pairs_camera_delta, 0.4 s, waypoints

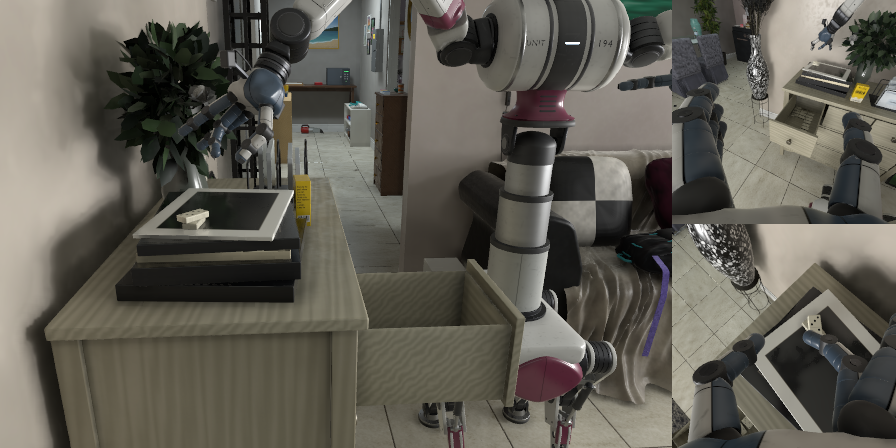R -172 -119 835, -40 89 -24, -80 -20 57, 41, tips 0 -31 145, 23 102 129, 0 29 147, -23 102 129. L 634 -264 993, -87 29 -41, -48 -27 84, 126, tips 0 76 145, 23 -74 147, 0 -74 147, -23 -74 147. Camera 601, 1 -95 -32

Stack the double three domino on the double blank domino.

R: position x=+3 y=-2 z=-1 rotation rx=+0.1 ry=+0.0 rz=-0.1 grip=-1 thumb thumb_x=+0 thumb_y=+0 thumb_z=+0 index index_x=+0 index_y=-1 index_z=+0 middle middle_x=+0 middle_y=+0 middle_z=+0 ring ring_x=+0 ring_y=-1 ring_z=+0 | L: position x=+0 y=+0 z=+0 rotation rx=+0.0 ry=-0.1 rz=+0.0
